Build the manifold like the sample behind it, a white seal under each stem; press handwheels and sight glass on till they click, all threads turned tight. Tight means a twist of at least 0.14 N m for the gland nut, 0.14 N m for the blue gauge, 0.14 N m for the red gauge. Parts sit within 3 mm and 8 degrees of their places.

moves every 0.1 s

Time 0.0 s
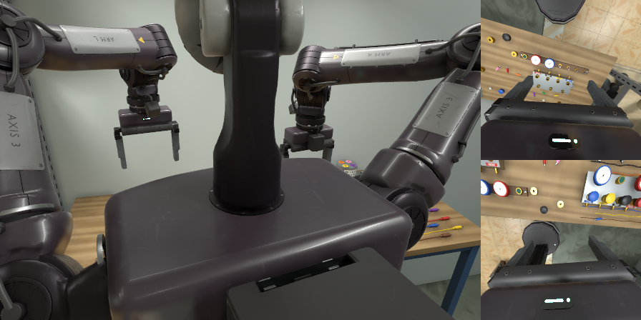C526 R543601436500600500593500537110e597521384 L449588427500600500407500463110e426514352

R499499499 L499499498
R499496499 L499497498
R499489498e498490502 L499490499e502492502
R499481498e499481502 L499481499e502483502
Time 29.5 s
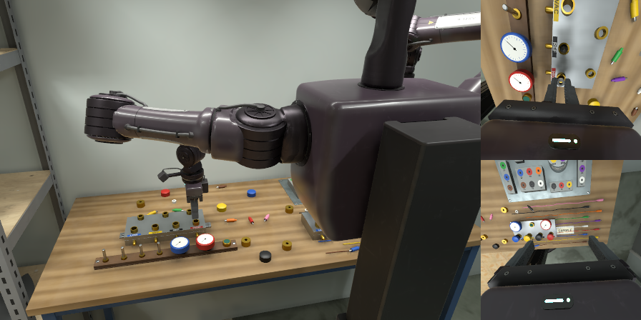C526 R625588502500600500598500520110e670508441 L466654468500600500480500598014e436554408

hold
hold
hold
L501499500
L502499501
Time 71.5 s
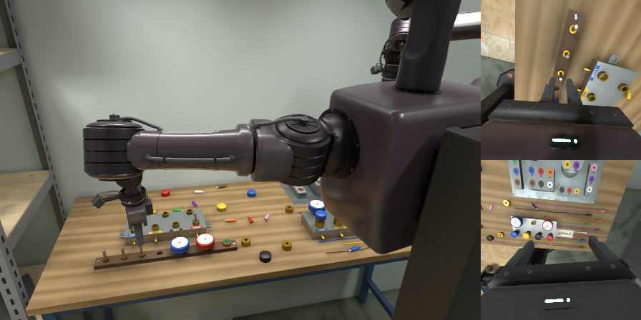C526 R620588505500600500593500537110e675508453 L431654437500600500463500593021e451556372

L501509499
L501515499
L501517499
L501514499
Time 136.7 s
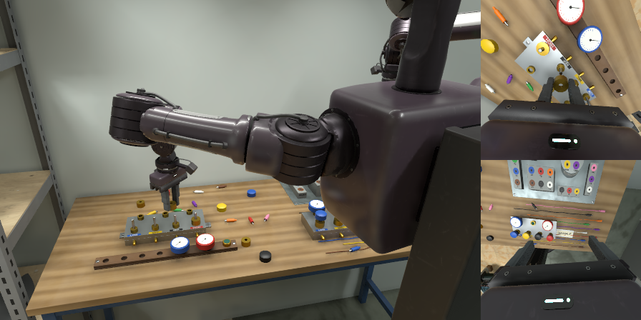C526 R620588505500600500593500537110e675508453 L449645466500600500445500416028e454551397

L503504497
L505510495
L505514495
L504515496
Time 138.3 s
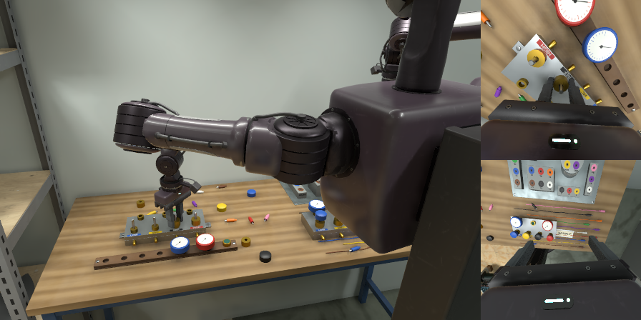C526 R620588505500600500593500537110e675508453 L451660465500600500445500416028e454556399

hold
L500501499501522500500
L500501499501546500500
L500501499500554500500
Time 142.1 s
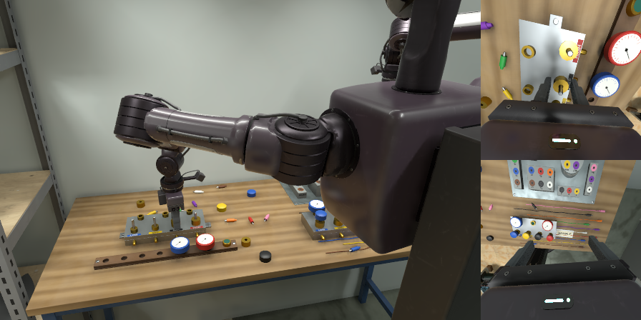C526 R620588505500600500593500537110e675508453 L451660465500600500530500405038e455553401

L500499499500464500500
L500499498500449500500
L500499499500445500500
L500499499500444500500
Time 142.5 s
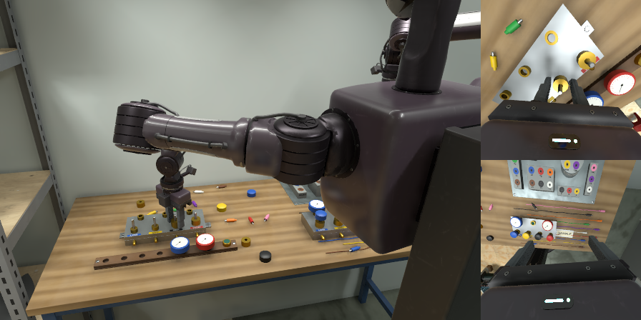C526 R620588505500600500593500537110e675508453 L451660465500600500583500445038e454557399

L500499499500444500500
L500499499500444500500e500506502
L501500499500444500500
L501499499500444500500
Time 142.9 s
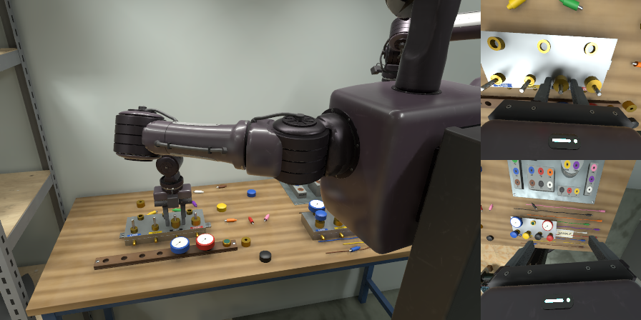C526 R620588505500600500593500537110e675508453 L451660465500600500596500527038e454560398

L500499499500444500500
L500499499500444500500
L501500499500444500500e501505500
L501499499500444500500
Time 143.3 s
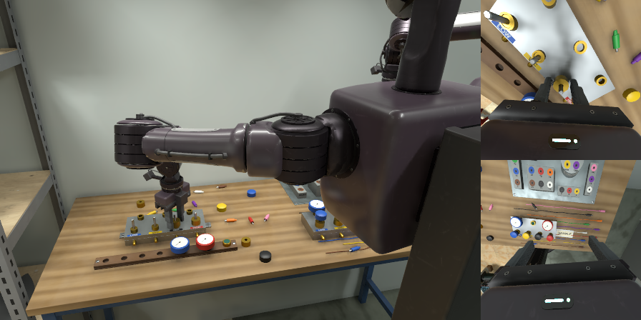C526 R620588505500600500593500537110e675508453 L451660465500600500542500591038e453563397

L501499499500444500500
L500500498500444500500
L500499499500444500500
L501499499500445500500e501503501
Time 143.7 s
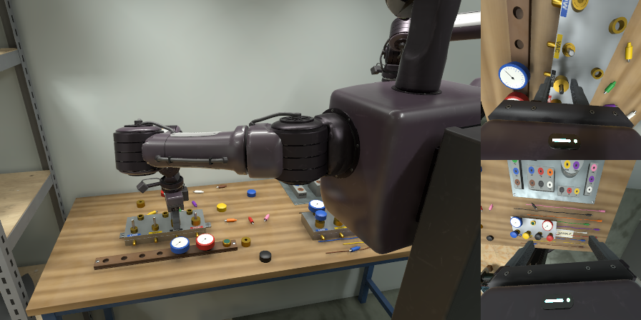C526 R620588505500600500593500537110e675508453 L451660465500600500459500591038e453566396

L501499499500445500500
L500499500500444500500
L500499499500444500500
L501499499500444499500
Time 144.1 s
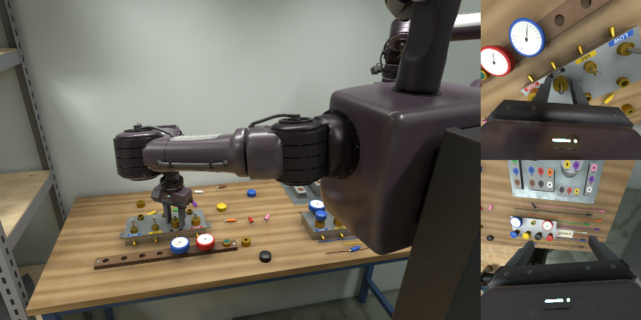C526 R620588505500600500593500537110e675508453 L451660465500600500404500529038e453568395

L501499499500444499500
L500499499500457500485e502502504
L501500499500480500500
L501499499500495500500
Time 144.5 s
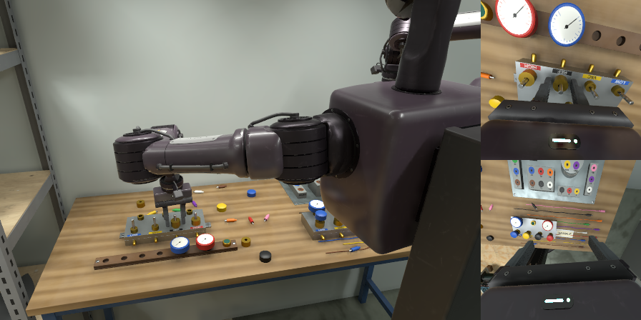C526 R620588505500600500593500537110e675508453 L451660465500600500405500470038e454569395

hold
hold
hold
L501499499500513500494
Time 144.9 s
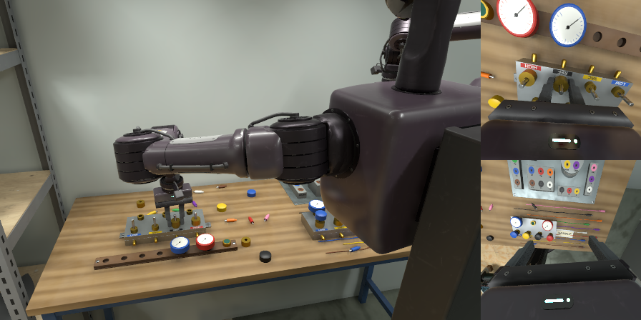C526 R620588505500600500593500537110e675508453 L451660465500600500404500472028e454569395

L501499499500536500500
L501499499500551500500
L501499499501555500500
L501499499501556500500
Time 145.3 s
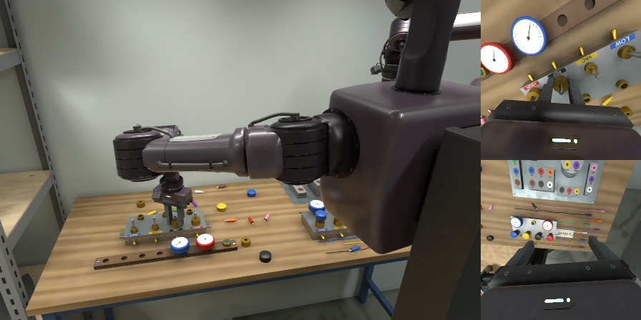C526 R620588505500600500593500537110e675508453 L451660465500600500411500545028e454568395

L501499499500556500500e502493506
L501499499500556500500
L501499499501556500500
L501499499501556500500
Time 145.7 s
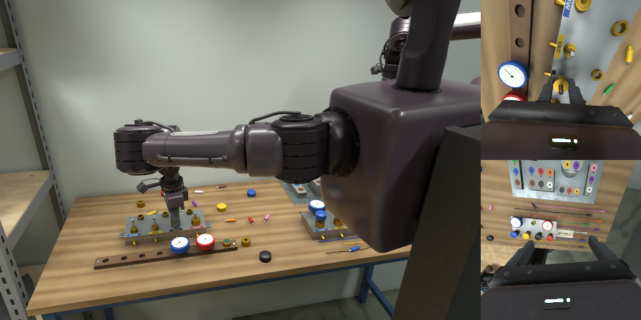C526 R620588505500600500593500537110e675508453 L451660465501600500476500597028e453566396

L501499499501556501500
L501499499501556501500e501492505
L501499499501556500500
L501499498500556500500
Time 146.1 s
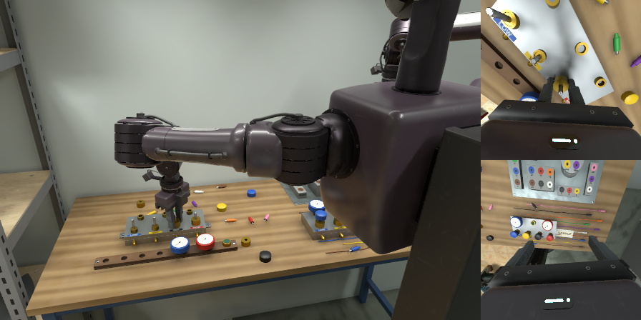C526 R620588505500600500593500537110e675508453 L451660465500600500557500582028e453563397

L501499498500556500500
L501499498501556500500
L501499498501556500500e501491505
L501499498500556500500
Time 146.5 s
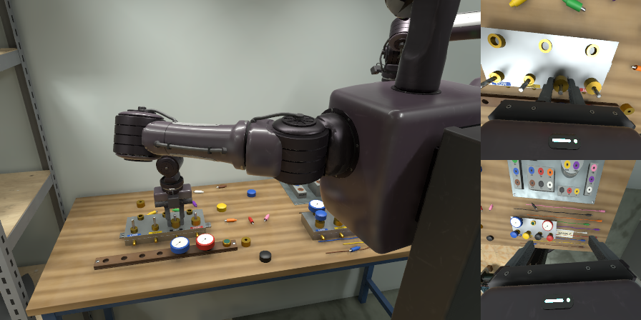C526 R620588505500600500593500537110e675508453 L451661466500600501599500510028e454560398

L501499498500556500500
L501499498500556500500
L500499498500556500500
L500499498500556500500
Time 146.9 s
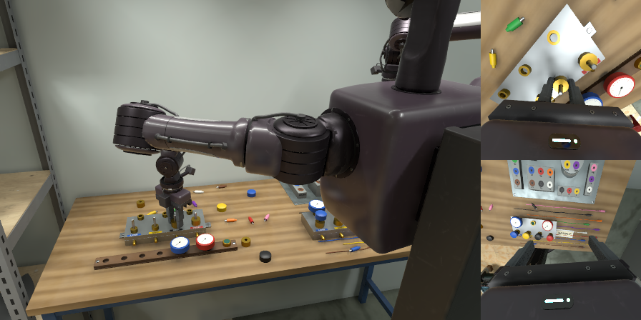C526 R620588505500600500593500537110e675508453 L451661466500600500573500432028e454557399

L500499498500556501500
L500499498500543500500e504491507
L500499499500520500500
hold
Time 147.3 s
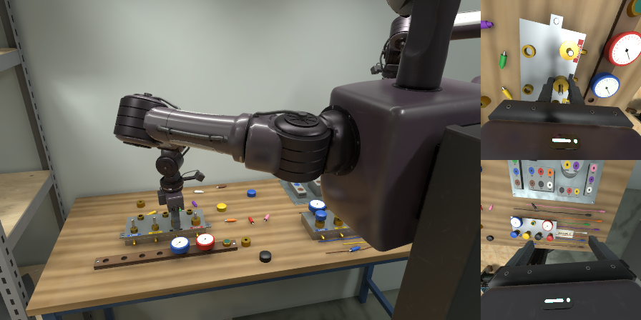C526 R620588505500600500593500537110e675507454 L451661465501600500531500405028e454553401

hold
L500499499500500500500
hold
hold
L500499499500500501510
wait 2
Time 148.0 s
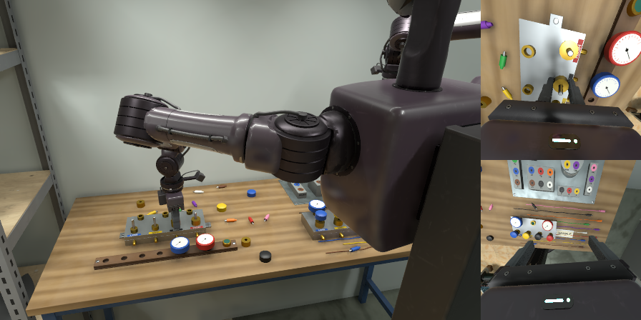C526 R620588505500600500593500537110e675507454 L451661465500600500531500405028e455553401

hold
hold
hold
L501499499500487500500
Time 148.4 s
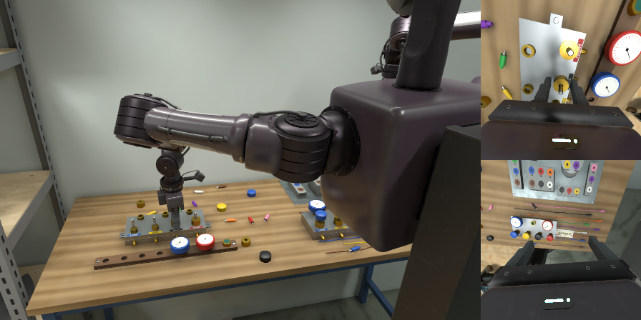C526 R620588505500600500593500537110e675507454 L451661465500600500531500405038e455553401

L501499499500465500500
L500499498500450500500
L500499499501445500500
L500499499501444500500
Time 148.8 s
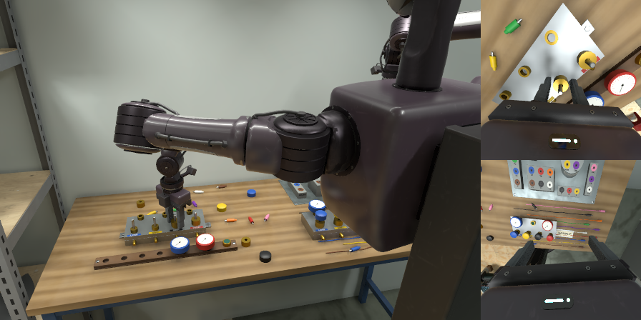C526 R620588505500600500593500537110e675507454 L451660465500600500583500445038e454557399

L500499499500444499500
L500499499500444499500e500506502
L501500499500444500500
L501499499500444500500
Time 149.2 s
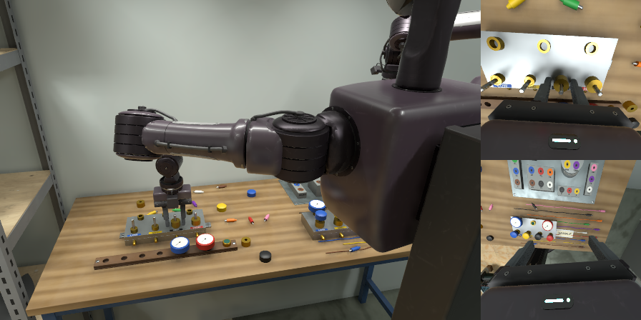C526 R620588505500600500593500537110e675507454 L451661465500600501596500527038e454560398

L501499498500444500500
L501499499500444500500
L500499499500444500500
L500499499500444500500e501504501
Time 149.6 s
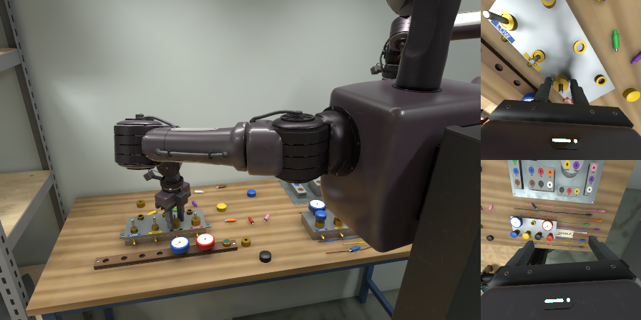C526 R620588505500600500593500537110e675507454 L451660465500600501543499591038e453563396

L500500499500444500500
L501499500500444500500
L501499499500444499500
L501499499500444499500
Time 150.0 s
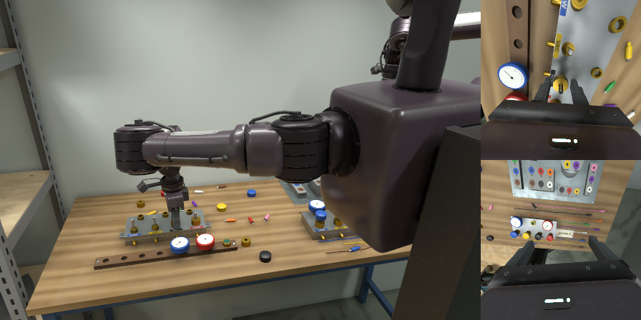C526 R620588505500600500593500537110e675507454 L451660465500600501459499591038e453566395

L500500498500444500500e502505504
L501499499500444500500
L501499499500445500500
L500499499500445500500
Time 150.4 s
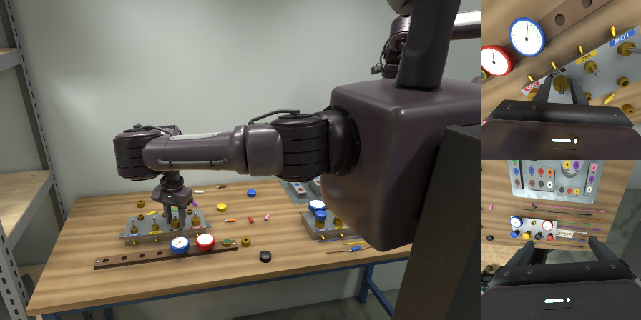C526 R620588505500600500593500537110e675507454 L451660465500600501404500529038e454568395

L501499499500444499500
L501500499500457499485
L500500499500479500500
hold
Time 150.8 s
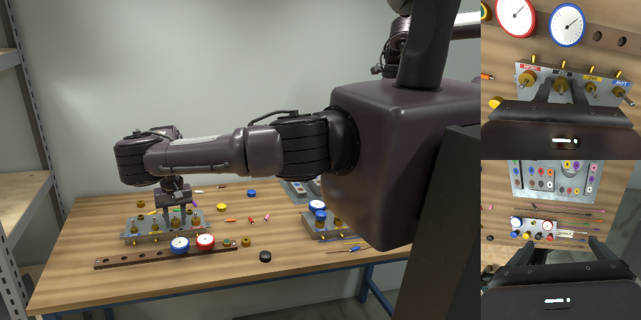C526 R620588505500600500593500537110e675507454 L451661465500600501405500469038e454571394

hold
hold
hold
hold
hold
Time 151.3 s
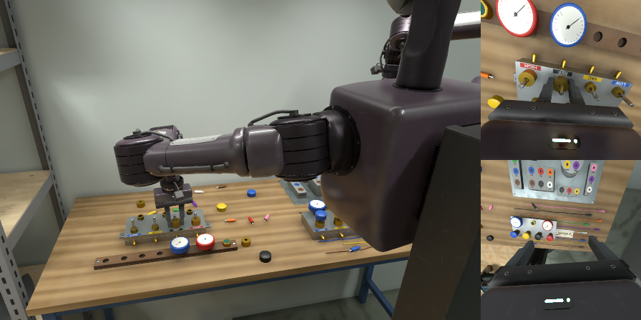C526 R620588505500600500593500537110e675507454 L451661465500600501405500469028e454571394

L501499499500513500494e501496504
L501499499500536500500
L501499499500551500500
L501499499500555500500
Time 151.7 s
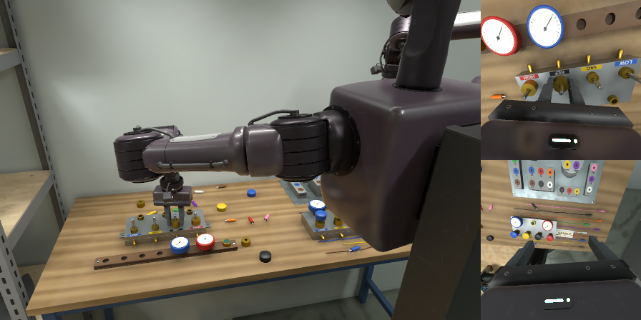C526 R620588505500600500593500537110e675507454 L451661465500600500401500515028e454569395

L501499499500556500500
L501499499500556500500e501491504
L501499499501556500500
L501499499501556500500
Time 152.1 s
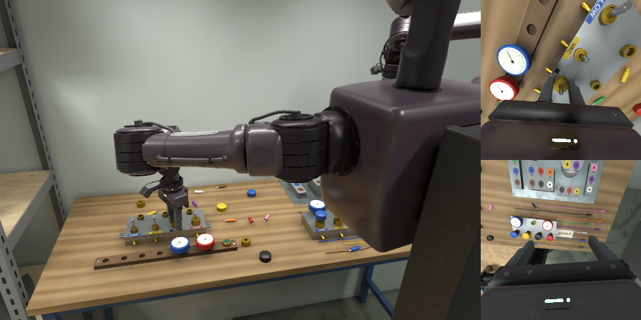C526 R620588505500600500593500537110e675507454 L451661465501600500446500584028e454566396

L501499499500556501500
L501499499501556501500
L501499499501556500500
L501499499500556500500
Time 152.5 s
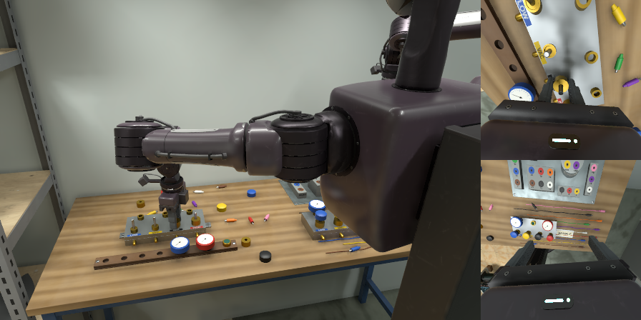C526 R620588505500600500593500537110e675507454 L451661465500600500529500596028e454564397

L501499499501556500500e501492504
L501499498501556500500
L501499498500556500500
L501499498500556500500
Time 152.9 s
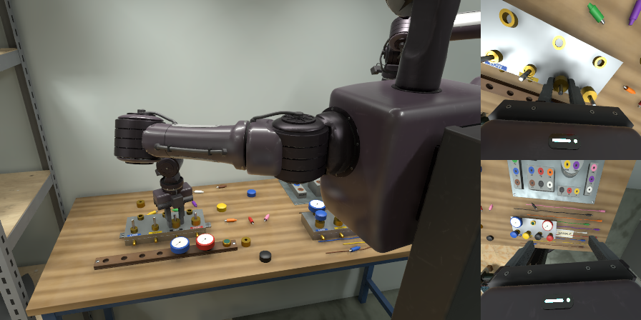C526 R620588505500600500593500537110e675508453 L451661465500600500591500541028e454561398

L501499498500556500500
L501499498500556500500e503490507
L501499498500556500500
L500499498500556500500
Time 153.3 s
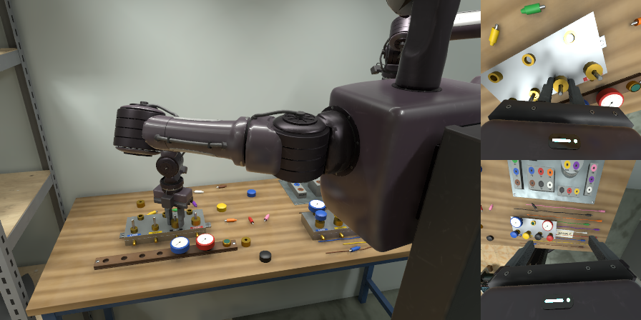C526 R620588505500600500593500537110e675507454 L451661465500600500591500458028e454557399

L500499498500556500500
L500499498500556500500
L500499499500543500500
L500499499500520500500
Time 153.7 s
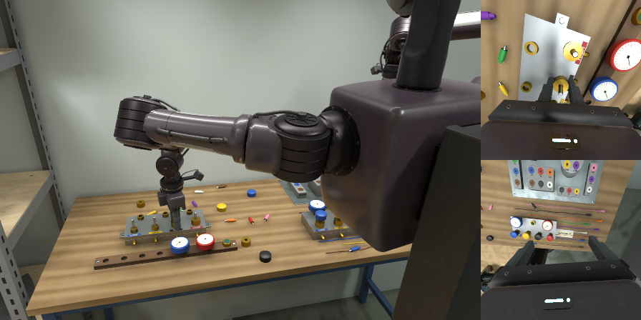C526 R620588505500600500593500537110e675507454 L451661465500600500535500406028e454554400

L500498499500505500500
hold
hold
hold
L500498499501500500510
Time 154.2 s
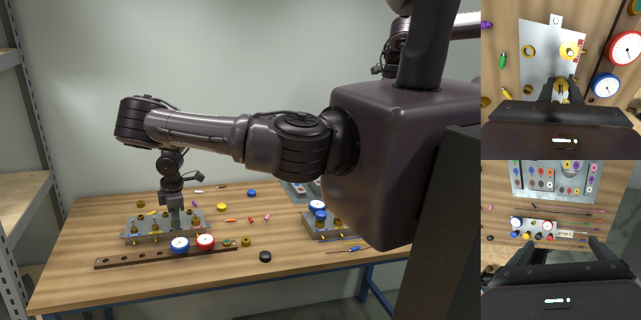C526 R620588505500600500593500537110e675507454 L451661465500600500531500405028e454554400

hold
hold
hold
L501499499500496500500
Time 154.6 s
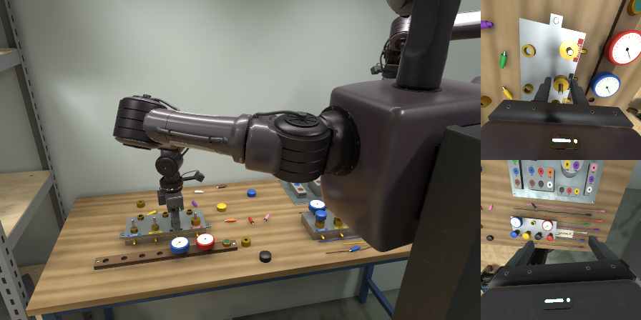C526 R620588505500600500593500537110e675507454 L451661465500600501531501405038e454554400

L501500499500477500500
L501500499500456500500
L500500499500447500500
L500499499500445500500e500506501
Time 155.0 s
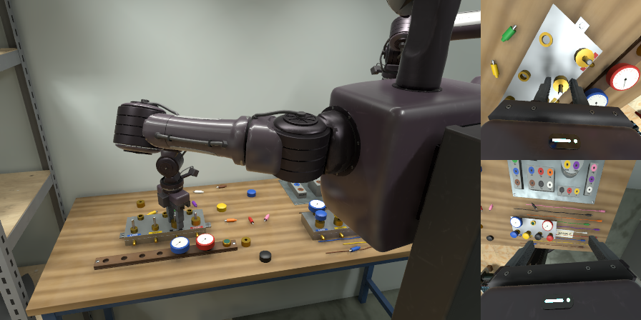C526 R620588505500600500593500537110e675507454 L451661466500600501576500435038e454557399

L500499498500445500500
L500499499500446500500
L501500499500446500500
L501499499500445500500
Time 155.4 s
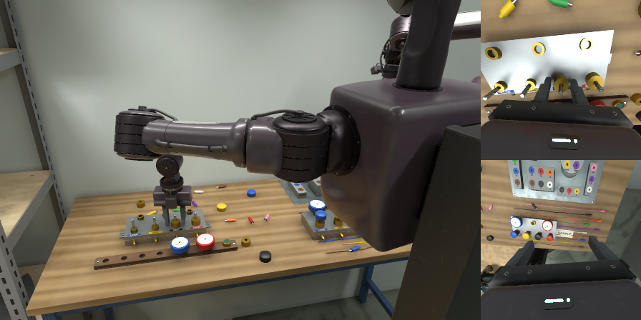C526 R620588505500600500593500537110e675507454 L451661465500600500599500513038e454560398

L500499499500445500500
L501499499500445500500e501505501
L501499499500445500500
L500499499500446500500
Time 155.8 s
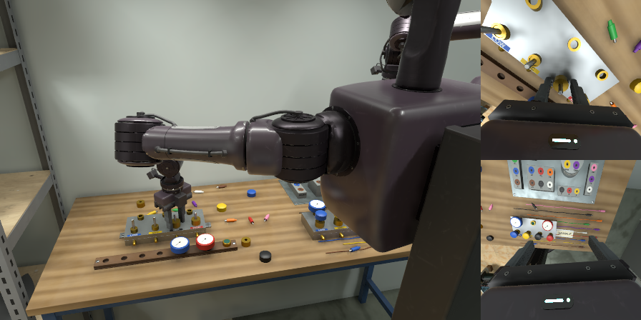C526 R620588505500600500593500537110e675507454 L451661465500600500556500583038e454563397

L500499499500446499500
L500499499500445500500
L500500499500445500500e501504501
L501500499500446500500
